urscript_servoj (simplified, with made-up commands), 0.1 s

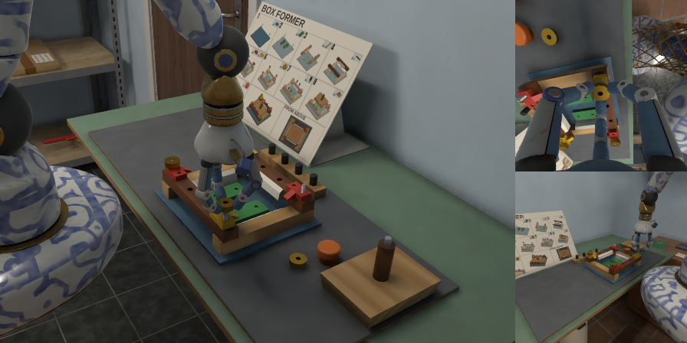R joints 15 12 -6 133 3 34 -162, 365 -109 118, 2 0 -100, -75 66 -1, 23, tips 0 -20 146, 16 9 146, -17 10 146. Torso joints 580. Base. Camera 1 -744 609, 48 71 -51, 84 -54 3
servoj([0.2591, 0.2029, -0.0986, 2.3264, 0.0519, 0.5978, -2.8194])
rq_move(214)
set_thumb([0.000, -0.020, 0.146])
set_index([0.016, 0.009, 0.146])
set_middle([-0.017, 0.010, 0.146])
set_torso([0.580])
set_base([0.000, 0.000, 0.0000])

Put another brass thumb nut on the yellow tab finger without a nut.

servoj([0.2626, 0.2100, -0.0964, 2.3313, 0.0577, 0.5824, -2.8263])
rq_move(241)
set_thumb([0.000, -0.009, 0.141])
set_index([0.005, 0.002, 0.140])
set_middle([-0.005, 0.001, 0.140])
